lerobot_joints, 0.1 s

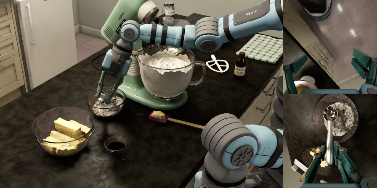R joints 45 38 44 37 -74 -88, 530 -507 110, 41 1 -91, -79 49 -36, 23. L joints 69 0 46 0 -115 0, 553 212 229, 0 0 -100, 0 100 0, 120. Torso joints 415. Camera 826 568 809, -31 -79 -53, -93 37 0
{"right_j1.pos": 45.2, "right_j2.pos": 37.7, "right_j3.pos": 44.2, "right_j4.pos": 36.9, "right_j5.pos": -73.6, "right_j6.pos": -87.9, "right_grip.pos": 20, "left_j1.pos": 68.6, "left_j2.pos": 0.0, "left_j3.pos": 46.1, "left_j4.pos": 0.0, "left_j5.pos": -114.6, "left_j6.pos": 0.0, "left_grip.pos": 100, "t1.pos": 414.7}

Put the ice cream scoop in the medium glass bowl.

{"right_j1.pos": 45.7, "right_j2.pos": 37.3, "right_j3.pos": 39.2, "right_j4.pos": 38.3, "right_j5.pos": -69.9, "right_j6.pos": -90.7, "right_grip.pos": 1, "left_j1.pos": 68.6, "left_j2.pos": 0.0, "left_j3.pos": 46.1, "left_j4.pos": 0.0, "left_j5.pos": -114.7, "left_j6.pos": 0.0, "left_grip.pos": 100, "t1.pos": 414.8}
